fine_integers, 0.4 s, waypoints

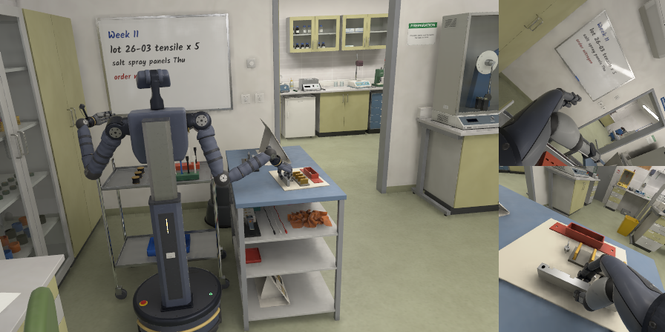R 113 -699 884, 33 2 -94, 5 -100 -1, 11, tips 15 33 124, 24 59 125, 6 59 126, -10 40 63, -21 40 57. L 508 326 1280, 36 -93 8, -93 -35 4, 96, tips 15 12 123, 21 -106 124, 4 -106 125, -13 -107 122, -28 -104 102. Base. Camera -1978 -177 1661, 94 -14 -31, -16 -99 -4
11260,-69884,88382,-30826,-775,-5194,1055,1476,3332,12377,2354,5889,12485,599,5885,12559,-981,4028,6273,-2076,3952,5672,50798,32583,127961,14130,-9275,14872,9600,1502,1199,12308,2111,-10564,12424,397,-10617,12530,-1256,-10691,12154,-2814,-10436,10223,0,0,0

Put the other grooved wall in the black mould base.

11529,-69730,94315,-30858,-781,-5219,0,1789,5531,11512,2160,4772,12049,528,4557,11887,-976,4024,5880,-2076,3952,5472,50791,32689,127949,14123,-9271,14876,9600,1500,1195,12310,2112,-10563,12425,397,-10616,12531,-1257,-10692,12153,-2815,-10436,10223,6,-2,0
